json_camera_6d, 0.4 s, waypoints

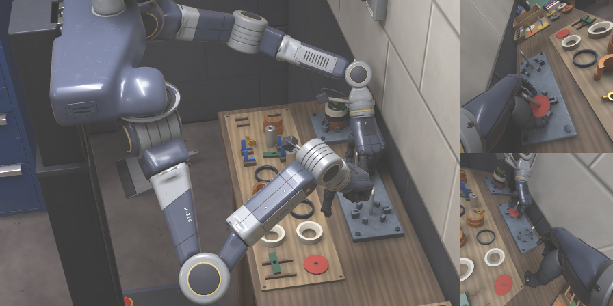R 238 106 1631, -1 73 69, 73 -46 50, 45, tips 15 6 121, 15 88 122, 6 44 74, -10 40 66, -22 39 59. L 312 44 1901, -10 79 60, -29 -60 74, 39, tips 15 -10 124, 14 -82 125, 6 -45 63, -10 -43 56, -22 -42 50. Base. Camera 1299, -5 -76 -64
{"right": {"position": [0.238, 0.106, 1.631], "rotation": [-0.680, -0.508, 0.529, 0.733, -0.464, 0.497], "gripper": 0.045, "thumb": [0.015, 0.006, 0.121], "index": [0.015, 0.088, 0.122], "middle": [0.006, 0.044, 0.074], "ring": [-0.010, 0.040, 0.066], "little": [-0.022, 0.039, 0.059]}, "left": {"position": [0.312, 0.044, 1.901], "rotation": [-0.952, 0.104, -0.289, -0.292, -0.600, 0.744], "gripper": 0.039, "thumb": [0.015, -0.010, 0.124], "index": [0.014, -0.082, 0.125], "middle": [0.006, -0.045, 0.063], "ring": [-0.010, -0.043, 0.056], "little": [-0.022, -0.042, 0.050]}, "base": [0.000, 0.000, 0.000]}

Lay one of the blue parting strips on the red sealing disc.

{"right": {"position": [0.198, 0.193, 1.669], "rotation": [-0.945, -0.271, 0.182, 0.317, -0.632, 0.707], "gripper": 0.036, "thumb": [0.015, 0.015, 0.119], "index": [0.015, 0.080, 0.121], "middle": [0.007, 0.044, 0.074], "ring": [-0.010, 0.040, 0.065], "little": [-0.021, 0.039, 0.059]}, "left": {"position": [0.277, -0.004, 1.871], "rotation": [-0.958, 0.110, -0.264, -0.275, -0.606, 0.747], "gripper": 0.037, "thumb": [0.015, -0.013, 0.124], "index": [0.015, -0.081, 0.125], "middle": [0.006, -0.043, 0.074], "ring": [-0.010, -0.041, 0.067], "little": [-0.021, -0.039, 0.059]}, "base": [0.000, 0.000, 0.000]}
